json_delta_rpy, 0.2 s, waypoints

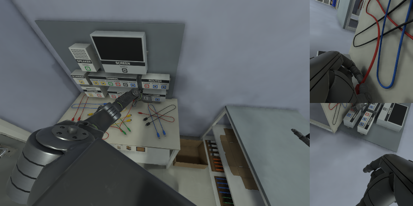R 499 -362 1254, 90 -8 -42, 9 100 0, 61, tips 13 -11 103, 13 89 104, 5 37 63, -9 34 56, -18 33 50. L 604 384 908, 44 20 -87, -41 91 0, 0, tips 17 -31 89, 17 -44 91, 6 -38 53, -8 -34 48, -18 -33 44. Base. Head 30 50. Camera 116 36 1598, 56 32 -76, 50 -87 0

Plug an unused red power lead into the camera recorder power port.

{"right": {"position": {"x": 2.2, "y": 1.4, "z": -0.5}, "rotation": {"roll": -0.1, "pitch": 0.1, "yaw": 0.0}, "grip": 0.75, "thumb": {"thumb_x": -0.2, "thumb_y": 0.3, "thumb_z": 0.1}, "index": {"index_x": 0.8, "index_y": 0.2, "index_z": 0.4}, "middle": {"middle_x": -0.1, "middle_y": -0.6, "middle_z": 0.4}, "ring": {"ring_x": 0.0, "ring_y": 0.0, "ring_z": 0.5}, "little": {"little_x": 0.2, "little_y": 0.0, "little_z": -0.1}}, "left": {"position": {"x": 5.2, "y": 3.5, "z": 0.2}, "rotation": {"roll": -0.1, "pitch": 0.0, "yaw": 0.2}, "thumb": {"thumb_x": -1.2, "thumb_y": -6.4, "thumb_z": -2.5}, "index": {"index_x": 0.9, "index_y": 6.6, "index_z": -3.9}, "middle": {"middle_x": 0.0, "middle_y": 0.0, "middle_z": -0.1}, "ring": {"ring_x": -0.1, "ring_y": -0.1, "ring_z": -0.3}, "little": {"little_x": 0.4, "little_y": 0.0, "little_z": 0.0}}, "base": {"forward": 0.1, "left": 0.3, "turn_left": 0.0}}
